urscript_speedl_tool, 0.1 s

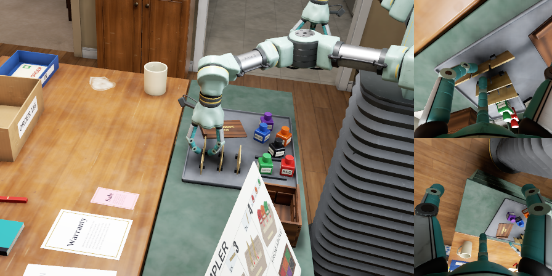R 402 615 1498, 0 100 0, -25 0 -97, 142, tips 0 -82 147, 71 41 147, -71 41 147. L 70 790 1106, 0 100 0, 9 0 100, 85, tips 0 112 126, 17 -10 147, -17 -10 147. Base. Camera 1635, 5 56 82, 100 -10 0

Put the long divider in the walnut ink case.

speedl(in_tool([0.000, 0.000, 0.000, 0.00, 0.00, 0.00]), a=5) # right
rq_move(0) # right
set_thumb([0.000, 0.000, 0.000]) # right
set_index([0.000, 0.000, 0.000]) # right
set_middle([0.000, 0.000, 0.000]) # right
speedl(in_tool([0.000, 0.000, 0.000, 0.00, 0.00, 0.00]), a=5) # left
rq_move(113) # left
set_thumb([0.000, 0.000, 0.000]) # left
set_index([-0.063, 0.037, -0.026]) # left
set_middle([0.064, 0.037, -0.026]) # left
set_base([0.000, 0.000, 0.00])
